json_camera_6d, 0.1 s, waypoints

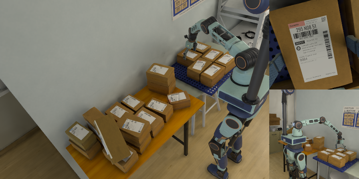R 514 -325 1979, 10 58 81, 71 -62 35, 138. Base. Camera 2027, -16 -71 -68
{"arm": {"position": [0.514, -0.325, 1.979], "rotation": [-0.701, -0.539, 0.466, 0.706, -0.615, 0.351], "gripper": 0.138}, "base": [0.000, 0.000, 0.000]}

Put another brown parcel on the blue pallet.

{"arm": {"position": [0.514, -0.330, 1.975], "rotation": [-0.701, -0.538, 0.468, 0.701, -0.640, 0.314], "gripper": 0.138}, "base": [0.000, 0.001, 0.000]}
